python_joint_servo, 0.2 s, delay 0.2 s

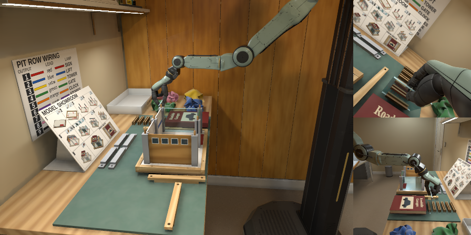R joints 15 38 52 8 -57 -14, 793 -154 130, -5 0 -100, 100 -7 -5, 0, tips 20 45 149, 31 64 150, 8 65 150, -13 48 79. Torso joints 844. Base. Camera 575 1248 581, 9 -93 -36, -100 -8 -3
arm.servo_j([0.268, 0.669, 0.903, 0.133, -0.989, -0.241])
arm.gripper.move(0.000)
arm.move_thumb(0.020, 0.045, 0.149)
arm.move_index(0.031, 0.064, 0.150)
arm.move_middle(0.008, 0.065, 0.150)
arm.move_ring(-0.013, 0.048, 0.079)
torso.move(0.844)
base.move(0.000, 0.000, 0.000)

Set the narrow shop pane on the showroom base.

arm.servo_j([0.269, 0.663, 1.016, 0.125, -1.095, -0.225])
arm.move_thumb(0.022, 0.072, 0.138)
arm.move_index(0.028, 0.054, 0.145)
arm.move_middle(0.007, 0.054, 0.144)
arm.move_ring(-0.013, 0.048, 0.074)
